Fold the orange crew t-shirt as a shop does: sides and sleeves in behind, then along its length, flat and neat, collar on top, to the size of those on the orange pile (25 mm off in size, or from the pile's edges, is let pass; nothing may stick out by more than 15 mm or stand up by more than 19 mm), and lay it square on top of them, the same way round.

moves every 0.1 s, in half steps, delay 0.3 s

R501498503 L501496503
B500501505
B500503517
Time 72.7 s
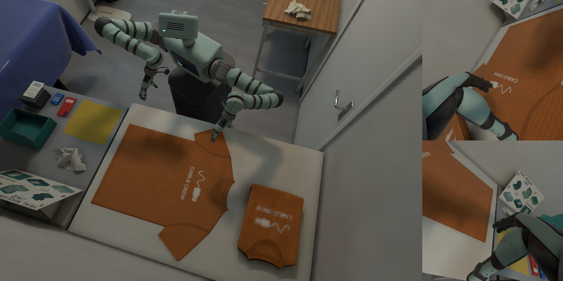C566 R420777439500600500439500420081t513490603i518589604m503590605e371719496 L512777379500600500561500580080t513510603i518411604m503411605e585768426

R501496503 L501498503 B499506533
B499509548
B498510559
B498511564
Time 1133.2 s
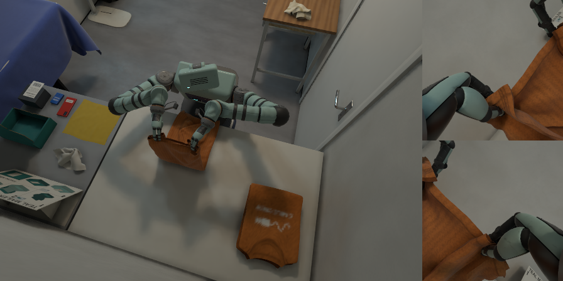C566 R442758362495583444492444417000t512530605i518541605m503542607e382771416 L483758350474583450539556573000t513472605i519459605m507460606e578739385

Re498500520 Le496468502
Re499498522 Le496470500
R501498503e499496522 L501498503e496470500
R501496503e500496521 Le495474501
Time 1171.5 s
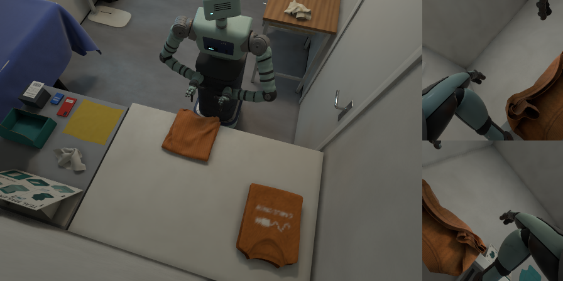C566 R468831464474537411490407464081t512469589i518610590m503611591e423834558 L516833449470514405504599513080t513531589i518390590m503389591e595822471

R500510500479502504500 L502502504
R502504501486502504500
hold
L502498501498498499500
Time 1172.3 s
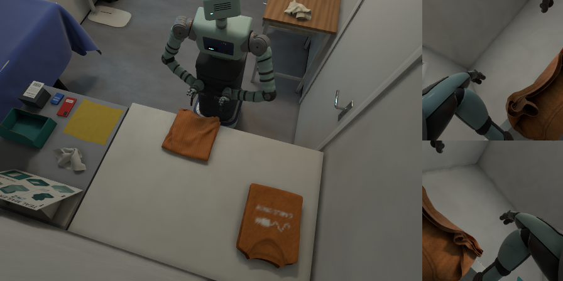C566 R468834464471511405497401489081t512469589i518610590m503611591e426836556 L516835450472512405503599511080t513531589i518390590m503389591e595823472

R490500478492498502500 L492500477492502502500
R490502478492498502500 L495500476489500503500
R491500479492500502500 L494498478491500504500
R492500477492500502500 L494498478492500502500
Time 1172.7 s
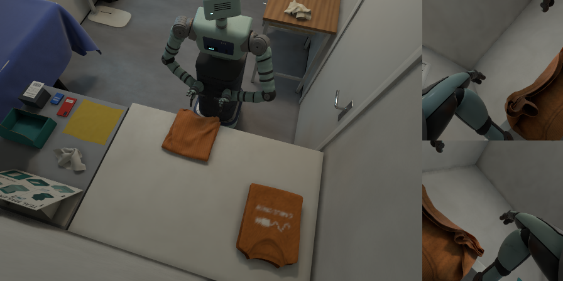C566 R467834462471508405498400492081t512469589i518610590m503611591e427836554 L516835447471509405502600509080t513531589i518390590m503389591e594823472

R492500477492500502500 L494500478492500502500
R491500479491500504500 L495500476491500504500e491506504
R491500479489500503500 L493498475489500503500
R493498475489500503500 L492498477489500503500
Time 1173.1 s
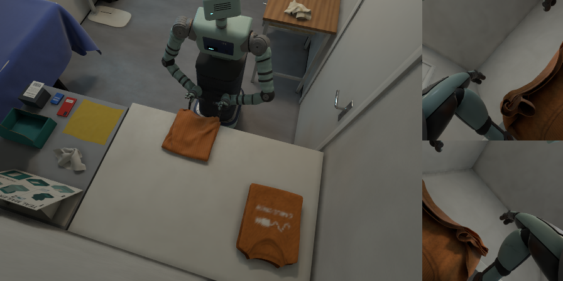C566 R465835457472502404499400498081t512469589i518610590m503611591e427836549 L514835442471501404500600501080t513531589i518390590m503389591e591823471

R493500475489500503500 L493500475489500503500
R492500474489500503500 L493500475489500503500
R492500474489500503500 L493500475489500503500
R492498477489500503500 L494500478490500501500
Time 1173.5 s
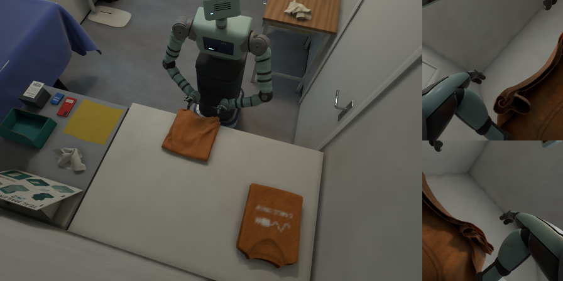C566 R463835452472494404502400506081t512469589i518610590m503611591e429836544 L513835437471494404498600494080t513531589i518390590m503389591e589824471

R496498486 L495498488495500501500
hold
hold
hold
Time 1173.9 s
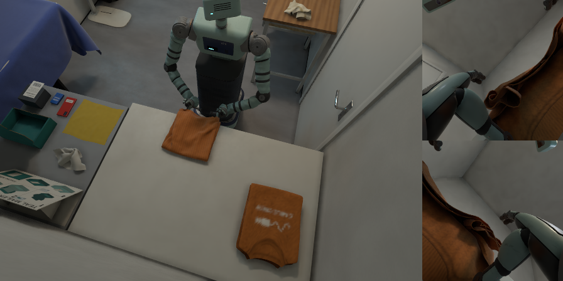C566 R461836445472484405504401515081t512469589i518610590m503611591e432836538 L511836430472484405495599485080t513531589i518390590m503389591e584825471

R499498495499500502500 L498498492
R495498485497500501500 L496498484497500501500
R494498483497500501500 L495498481
R496498484497500501500 L495498481497500501500e488506505
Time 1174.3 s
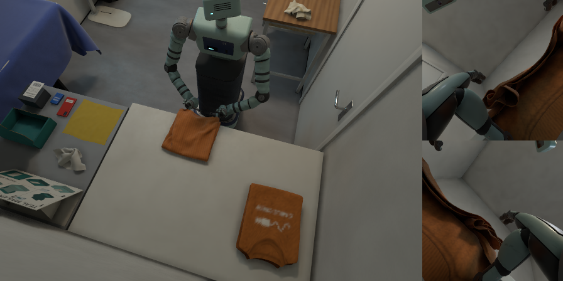C566 R461836445472484405504401516081t512469589i518610590m503611591e432836537 L511835430472483406495599484080t513531589i518390590m503389591e584825471

R496496484497500501500 L497498482
R496496484 L496496484497500501500
R496496484497500501500 L495496485497500501500
R495496485 L495496485
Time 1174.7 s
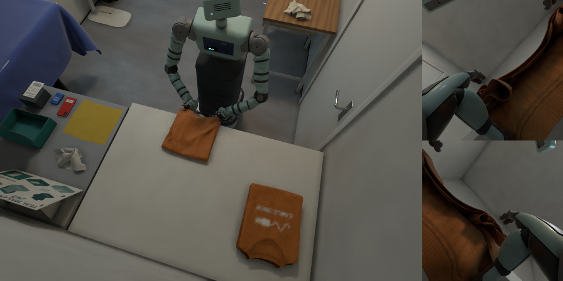C566 R460836441472481406505402518081t512469589i518610590m503611591e434836534 L510836426472481406494598482080t513531589i518390590m503389591e582825471

R498496492 L498496492
hold
hold
hold
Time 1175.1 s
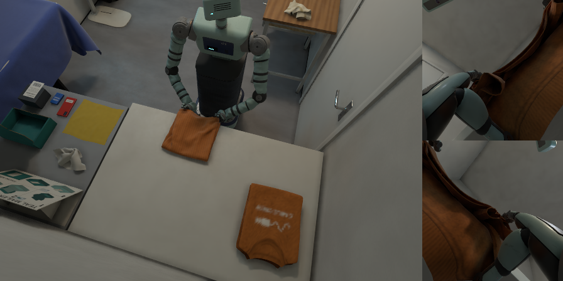C566 R459836437472479406506402520081t512469589i518610590m503611591e435835530 L508836422472480406494598481080t513531589i518390590m503389591e579825471

R499498502
Rt500504504i500495504m500494504 Lt500495504i500505504m500505504
R501494503t500510508i500489508m500489508 L501494503t500490508i500510508m500511508
R501492503502502501500t500511509i500488509m500488509 L502492504t500489509i500511509m500512509
R501492503t501509506i500488508m500488508 L502492504501500498500t500491506i500511508m500512508
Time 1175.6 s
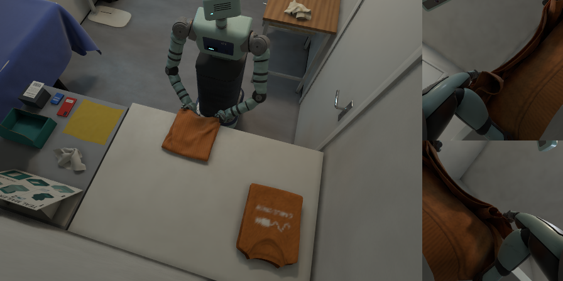C566 R459836436472480406506402520081t512469589i518610590m503611591e435835530 L508836421472480406494598481080t513531589i518390590m503389591e579825471

R501494503503500499500t501505503i500488507m500488507 L500492504t500495504i500513508m500511508
R501494503t500504502i500488506m500488505 L500492504503500499500t500496502i500514506m500511505
R501492505501500498500t500504502i500489504m500488503 Lt500496502i500513504m500512503
R501492505503500499500t500506503i500494502m500496501 L502494504t500494503i500505502m500505501
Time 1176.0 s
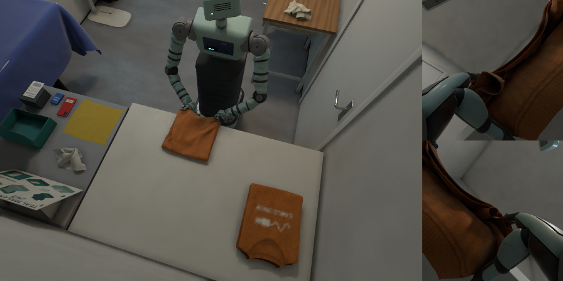C566 R459835437472480406506402519081t512478597i518600598m503600599e434835530 L509835422472480406494598481080t513522597i518400598m503400599e580825470

R501492505t500507504i500499501m500496501 L501492505503500499500t500493504i500502501m500504501
R503492506501500498500t500507503i500498500 L500492507t500493503i500502500m500503500
R502492508503500499500t500507502i500498500m500499500 L502492508503500499500t500498501i500501500m500501500
R502492508t500507501i500491501m500497500 L503492506t500491502i500506501m500504500
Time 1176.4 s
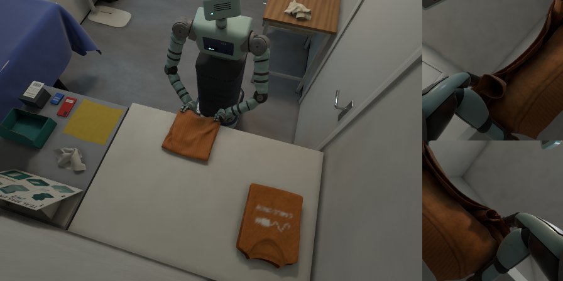C566 R459834437471482406505402517081t513484600i518586605m504586605e433835531 L509834422472482406495598482080t513516600i518415605m503413605e581824470

R500492507t500519504i499483501m500489500 L502490508t500480504i500514501m500508500
R501490505503500499500t500502501i500501500m500499500 L502490508503500499500t500473503i499519501m500511500
R503490506 L503492506t500480502i500513500m500509500
L502494504t500494500i500504499
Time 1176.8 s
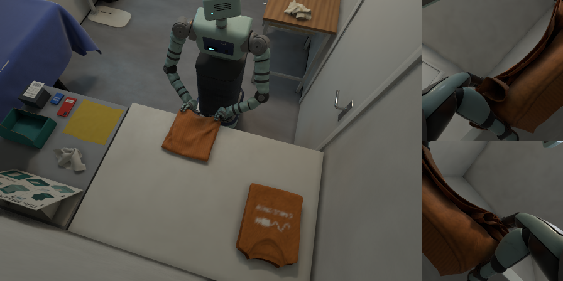C566 R459833438471484405505401515079t513492604i518583605m504584605e432835533 L509833423472484405496599485080t513510603i518416605m504416605e583824469

Lt500499498i500502498m500506499
L501496503t500503498i500499499m500503500
Lt499503499i500498500
Lt499502499i500499500m500502500
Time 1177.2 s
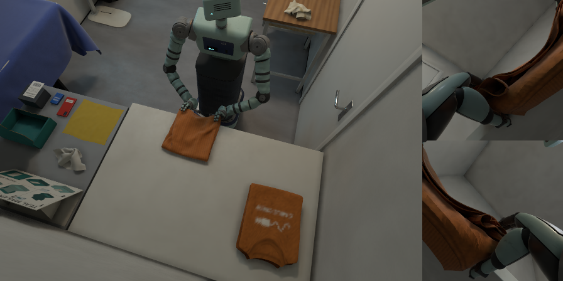C566 R460832439471486405505401513073t513497605i518582606m504582605e431835534 L509832424472486405496599487045t513489607i517434606m504427605e584823469

Li500501500m500503500
Lt500504499i500492500m500495500
Lt500510499i500486500m500488500
Lt500512500i500484500m500486500
hold
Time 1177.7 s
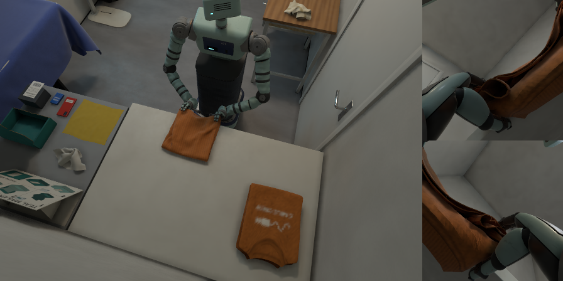C566 R460832439471486405505401513075t513495605i518583605m504583605e431835534 L509832425472486405496599486046t513492605i517434605m504432605e584823469

Lt500505500
Lm500498500
hold
R501496503 L501498503
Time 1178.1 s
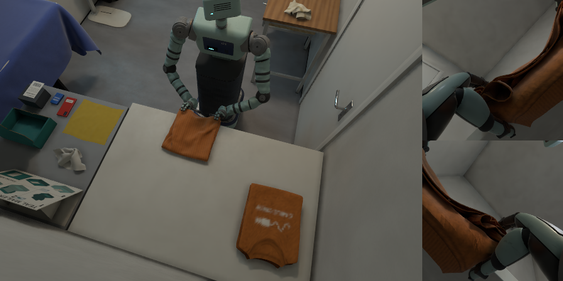C566 R460832439471486405505401513075t513495605i518583605m504583605e431835534 L509832424472486405496599486072t513503605i517418606m504419605e584823469

R501494505501500498500 L501500505503500499500
R503494511504500498500 L501500510
R504492514505500499500 L504498514505500499500
R504490514 L504496514505500499500
R503490511503500499500 L503494511504500498500
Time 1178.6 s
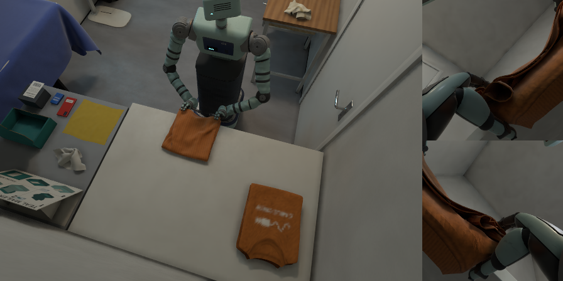C566 R460832440471486405504401513075t513495605i518583605m504583605e431835534 L510833425472487405496599487075t513504605i517417605m504417605e585823469

R502492508505500499500 L502492508505500499500
R501494505505500499500 L502490504
R501494503 L501490503503500499500
hold
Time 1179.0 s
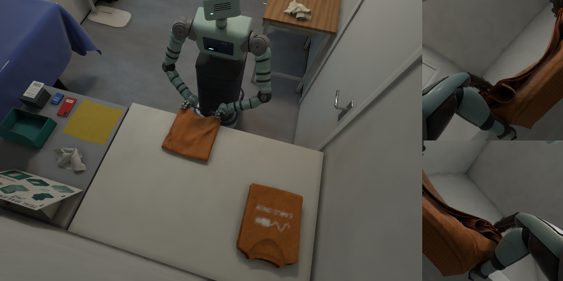C566 R461831442471490405503401510075t513495605i518583605m504583605e429835537 L510832427471491405498600491075t513504605i517417605m504417605e587823470

hold
hold
R502496501503498499500i500499500m500499500 L500496500i500501500m500501500
Rt500504500i500495500m500495500 Lt500496500i500505500m500505500
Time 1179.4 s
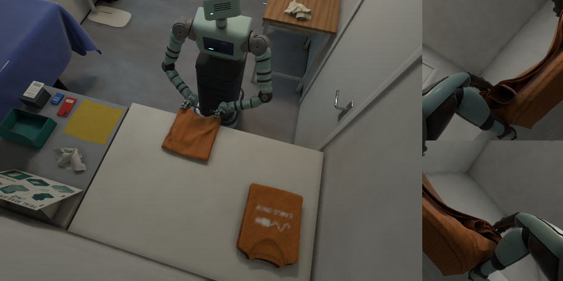C566 R461830442471493405502400507075t513495605i518583605m504583605e428835538 L510831428471493404498600494075t513505605i517417605m504417605e588822469

L500496500
R499498502i500496500m500495500 Lt500496500i500504500m500505500
R500498500501500498500t500503500i500496500m500495500 L500496500t500496500i500504500m500505500
R500496500t500503500i500496500m500495500 Lt500496500i500504500m500505500
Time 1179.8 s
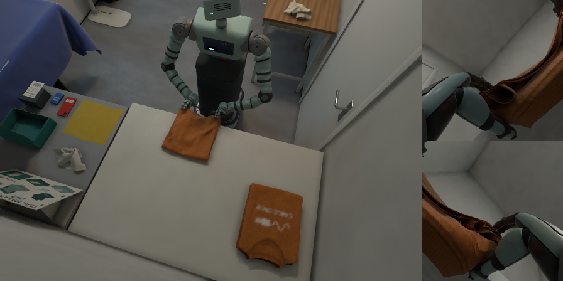C566 R461830442472494404502400506073t513496605i518581605m504581605e428835538 L510831427471493404498600494073t513504605i517418606m504418605e588822469

Rt500503500i500496500m500495500 L502496501502500501500i500504500m500505500
R500498500502500501500t500503500i500496500m500495500 L502496501503500499500t500496500i500504500m500505500
Rt500503500i500495500m500495500 L500496500t500496500i500504500m500505500
Rt500503500m500495500 Li500504500m500505500
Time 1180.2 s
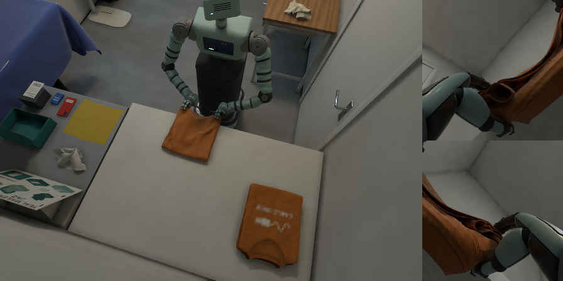C566 R461830442472495404501400505061t513501605i518575605m504574605e428835538 L510831427471493404498600494060t513498605i517425605m504425605e588822469

R499496502t500503500i500495500m500495500 Lt500496500i500504500m500505500
R499496502501500498500t500503500i500495500m500495500 Lt500496500i500504500m500505500
Rt500503500i500495500m500495500 L500494500502500501500i500505500m500505500
Rt500503500i500495500m500495500 Lt500496500i500505500m500505500
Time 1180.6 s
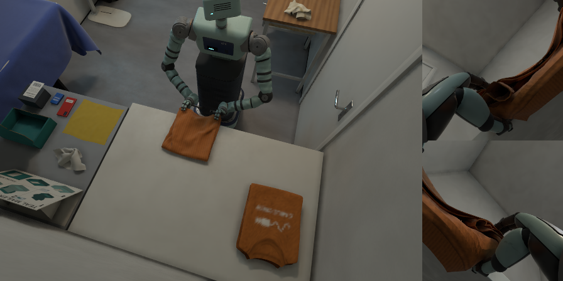C566 R461831442472495404501400504052t513504605i518570605m504568605e428835538 L510831427471495404498600495051t513494605i517429605m504431605e588822469

R500496500t500503500i500495500m500495500 L502496501501500498500t500496500i500505500m500505500
R500496500502500501500t500504500i500495500m500495500 Lt500496500i500505500m500505500
Rt500504500i500495500m500495500 L499496502t500496500i501505500m500505500
R502498501t500504500i500494500m500495500 Lt500495500i501506500m500505500
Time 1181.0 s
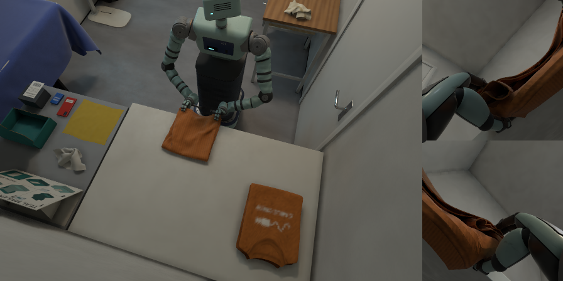C566 R460831442472496404501400504043t513507605i518564605m504562605e428835538 L510831427471495404498600496041t513490605i517435605m504437605e588822469

R500498500t500505500i500494500m500495500 L500496500502500501500t500495500i500506500m500505500
R500496500501500498500t500506500i500494500m500494500 Lt500495500i500506500m500505500
Rt500506500i500494500m500494500 Lt499494500i500506500m500505500
Rt500506500i500494500m500494500 Lt499494500i500506500m500505500
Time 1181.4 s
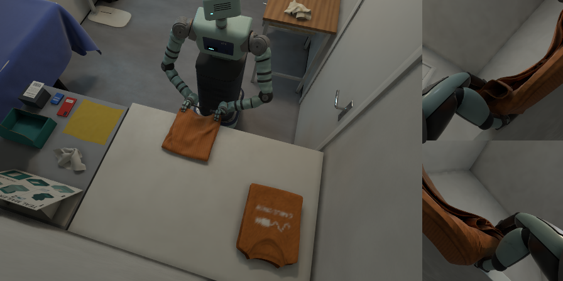C566 R461831442472497404501400503033t513511605i518557606m504556606e427835538 L510831427471496404499600496030t513485605i518441606m504443605e588822468

Rt500506500i500494500m500494500 Lt500494500i500506500m500505500
Rt500507500i500494500m500494500 Lt500494500i500506500m500505500
Rt500507500i500493500m500494500 Lt500494500i500507500m500506500
Rt500507499i500493499m500494499 Lt500493499i500507499m500506499
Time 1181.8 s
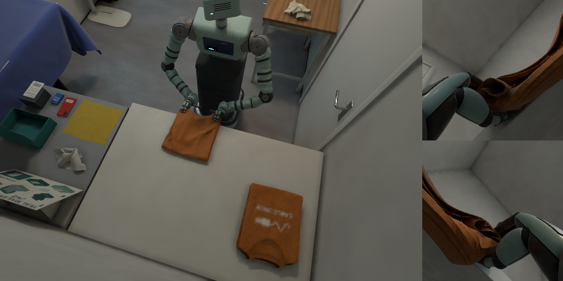C566 R460830441472498404500400502020t513517605i518551606m504550606e427835538 L510831426471497404499600497018t513479605i518448606m504449606e589821468

Rt500507499i500492498m500493499 Lt500493499i500508498m500507499
Rt500507500i500493498m500493499 Lt500493499i500508498m500507499
Rt500503500i500495499m500496499 Lt500495500i499505499m500507499
Rt501512497i499491497m500494497 Lt500494498i499505498m500504498
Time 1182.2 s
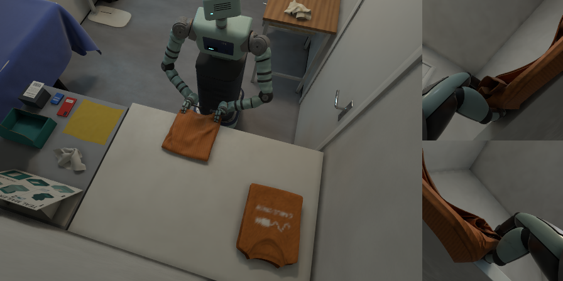C566 R461830441472498404500400502008t513524605i518545606m504544606e427835538 L510830427471496404499600497008t513474605i518454606m504453606e589821468

Rt502523492i497484493m501490495 Lt501483495i498512496m500508496
Rt503530488i497481490m501488493 Lt502474490i498518492m501511494
Lt503472489i497520491m501512494
Ri496481491
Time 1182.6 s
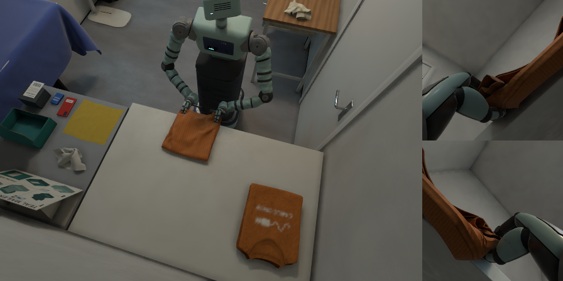C566 R461830442472497404500400503006t513524606i519543606m503543607e427835538 L510830427471496404498600497006t513474606i518455606m503455607e588821468

hold
Lt502473488i497520491m500513494
Rm502487493
Lm502513493
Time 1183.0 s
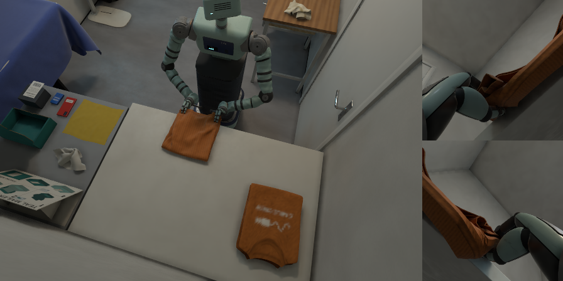C566 R461830441472497404500400503004t512526605i518543606m502543607e427835538 L510830427471496404498600496003t513471605i519456606m504455607e588821468

Lt503472488
hold
hold
hold
hold
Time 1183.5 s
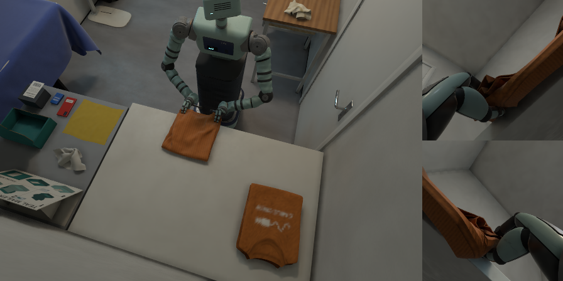C566 R461830442472497404500400503004t512526605i518542606m503543607e427835538 L510830427471496404498600496003t512472605i518457606m501456607e588821468

hold
hold
hold
hold
Li498520491
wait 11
R498488499505502499500 L500488500506500497500
R499476497510502499500 L499474497513500494500
R499470495512500500500 L499470495512500495500
R497468494510500499500 L498468492510500499500
R495470493508500498500 L498470492508500498500e505478480
R498472492508500498500 L498470492509500496500
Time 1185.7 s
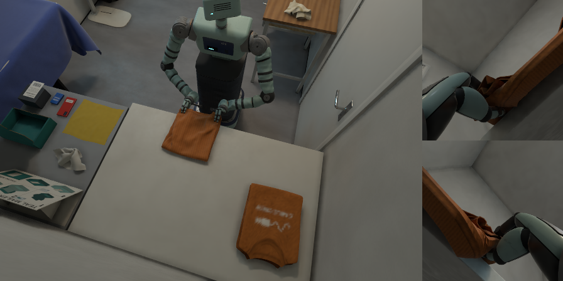C566 R460827441471502404499400498004t512526605i518542605m503543607e426834539 L510827426471503404501600503003t512472605i518457606m501456607e590819467

R498470487509500496500 L498468487509500496500
R495466485512500495500 L496466486511500497500
R495464485514500496500 L495466485514500496500
R496464486514500496500 L495466485514500496500
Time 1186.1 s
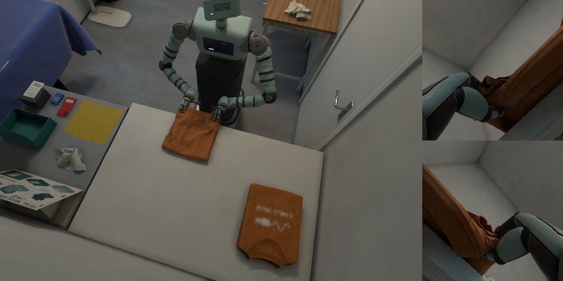C566 R460822438471510405498401490004t512526605i518542605m503543607e424833538 L509821424472511405504599510003t512472605i518457606m501456607e592815463

R496466486512500495500e491490483 L495466485514500496500
R495466485512500495500 L497464485514500496500
R495466485514500496500 L497464485512500495500e501472482
R496466486514500496500 L496466484512500495500e499472481
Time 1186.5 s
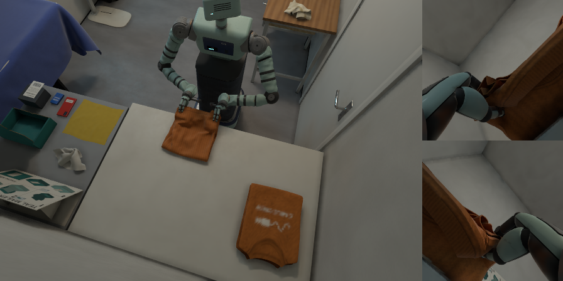C566 R458815435471521406494402480004t512526605i518542605m503543607e422832536 L508815420472521406506598520003t512473605i518457606m501457606e594810459

R495464485514500496500 L495466485514500496500m503512494e500476484
R495464485514500496500 L496466486514500496500e499476486
R496466486514500496500 L496464486514500496500
R497464485511500497500 L495464485514500496500
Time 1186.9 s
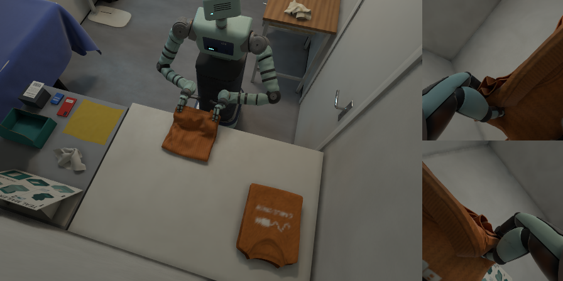C566 R457808431472531409491405470004t512526605i518542605m503543607e421830532 L507808416473532409510595530003t512473605i518457606m501457606e595804456

R496466484511498497500 L496466484511500497500
R494466483511498497500 L496466484509500496500
R494466483511500497500 L495466481509500496500
R496466484509500496500 L495466481511500497500e493472484
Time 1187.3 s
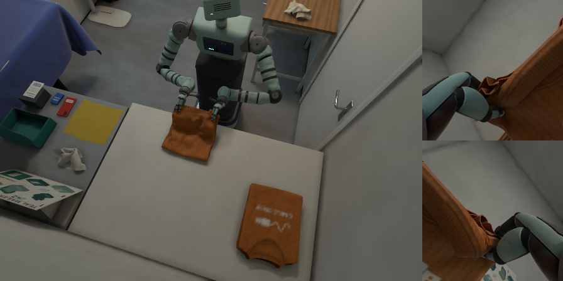C566 R456801427473541413489409461004t512526605i518542605m503543607e421828527 L506801413474542413512591540003t513473606i518458606m507457606e595799453

R496466484508500498500 L496466484510500499500e493470484
R494466483510500499500 L496466484508500498500
R494466483511500497500e501478466 L494466483509500496500
R496466484509500496500i497482491e501478466 L494464483511500497500
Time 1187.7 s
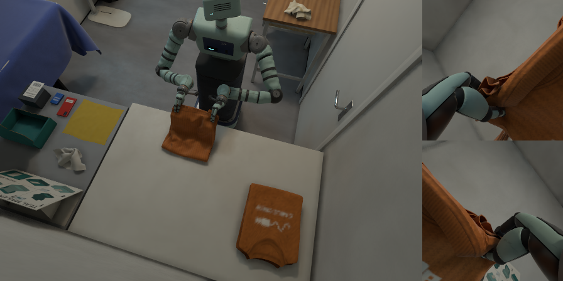C566 R455795423475548416486413453004t512526605i518542605m503543607e422825520 L505795408475549416515587547003t513473606i518458606m507458606e594794450

R496466484508500498500e504478465 L496466484511500497500
R494466483510500499500 L496466484509500496500
R494466483511500497500 L494466483508500498500
R493466484509500496500 L494466483510500499500
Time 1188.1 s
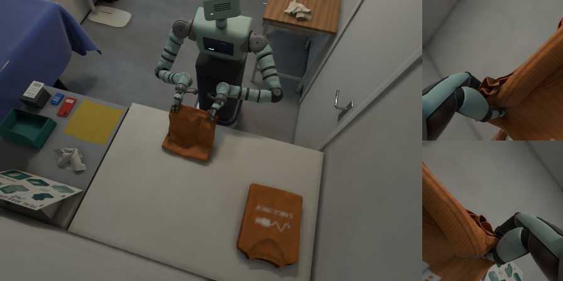C566 R454789419476555420485417447004t512526605i518541605m503543607e422821513 L503788404476556420516583553003t513473606i518458605m507458606e593788447

R494466483509500496500 L496466484511500497500
R496464484508500498500m501487493 L496466484509500496500
R496466484508500498500t503529488 L494466483509500496500t503470487e489466491
R494466483511500497500 L494464483511500497500
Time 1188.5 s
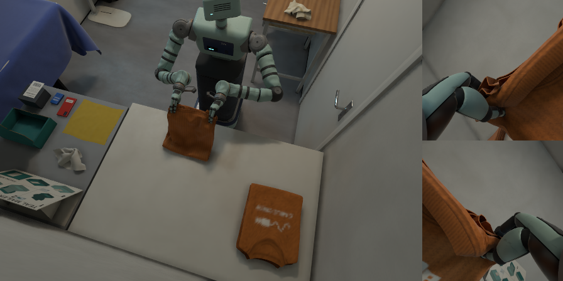C566 R453783415477561424483421441004t512525605i518541605m503543607e424817506 L502783400477561424518579559003t513473606i518458605m507458606e591783445

R494466483511500497500i497482491 L496464484510500499500
R496466484508500498500 L496466484508500498500
R494466483508500498500 L494466483509500496500
R495468485509500496500 L495468485509500496500
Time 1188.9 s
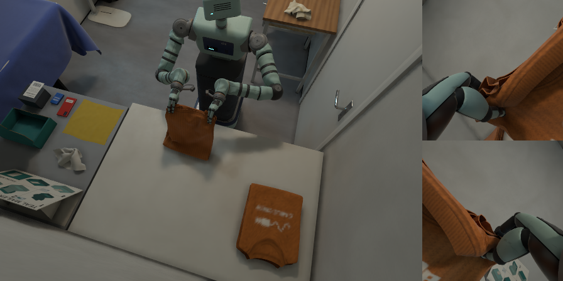C566 R451775410479568430481427435004t512525605i518541605m503542607e426811499 L501775395479568430520573565003t513474606i518458605m507458606e589776443

R497478494 L498478492505500499500
R500490500502500501500
Re493494496
hold
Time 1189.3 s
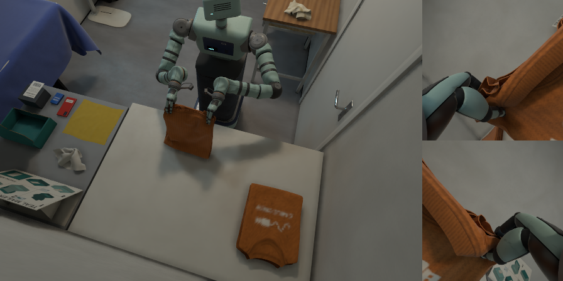C566 R450769406481573434479432430004t512525605i518541605m503542607e429805493 L499769391481573435522568570003t513474606i518458605m506458606e586770442

hold
hold
hold
R498486496503500499500 L498488496503500499500
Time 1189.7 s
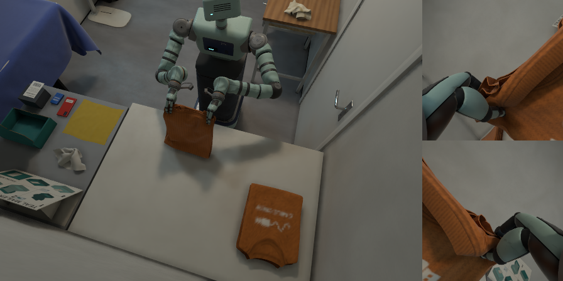C566 R450769406480573435480432430004t512525605i518541605m503542607e428804492 L499769391481573435522568570003t513474606i518458605m506458606e586770442

R495478488506502497500 L495478488507500500500e490478497
R495474485506502497500 L495474485508500498500
R496474486505500499500 L496474486506500497500
R496474486506500497500 L495474488505500499500
R495474488506500497500 L495474488507500500500
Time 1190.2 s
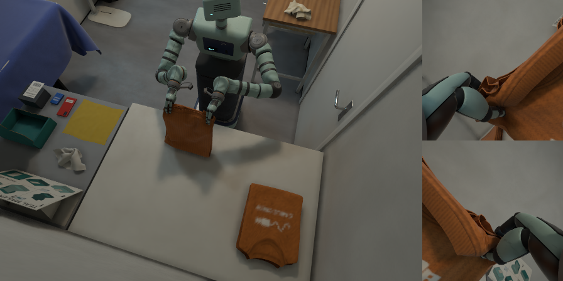C566 R449767404481575437479434428004t512525605i518541605m503542607e429802490 L499767389481575437522566572003t513474606i518458605m506458606e585768441

R495474488505500499500 L496474486507500500500
R496474486505500499500 L496474486505500499500
R496474486508500498500 L495474488505500499500
R495474488508500498500 L495474488505500499500
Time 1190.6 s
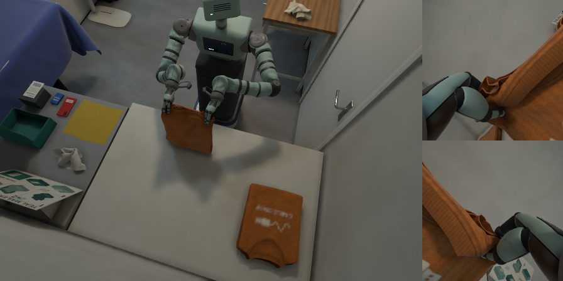C566 R448763401482578440477438425004t512525605i518541605m503542607e431796486 L498763386482578440523562575003t513474606i518458605m506458606e582764441

R495472488505500499500 L496474486508500498500
R494472487505500499500 L495474488508500498500
R495474488506500497500 L494474490505500499500
R498474492506500497500 L496472491505500499500
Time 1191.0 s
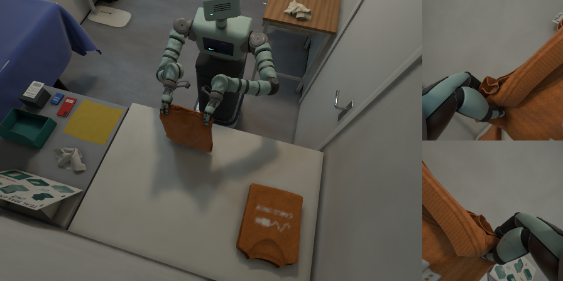C566 R448758397483582445476442422004t512525605i518541605m503542607e433789482 L497758383483581444523558578003t513474606i518458605m506458606e579760441

R497472494505500499500 L498472492505500499500
R497472494505500499500 L497474494505500499500
R498474492505500499500 L497472494505500499500
R498474492505500499500 L498472492508500498500
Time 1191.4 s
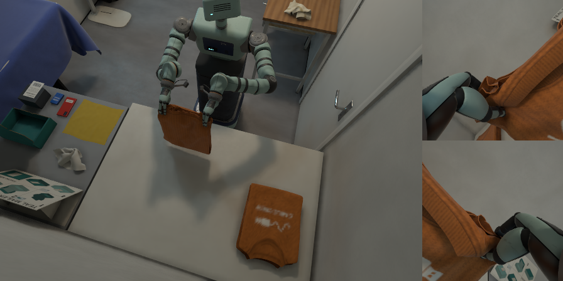C566 R446753394485585450475448419004t512525605i518541605m503542607e435782479 L496753379485585450524553582003t513474606i518458605m506458606e575756440

R498474492505500499500 L498474492508500498500
R497472494506500497500 L497474494505500499500
R498472496505500499500 L499472497503500499500
R500474500504500500500 L500474500503500499500e488478505
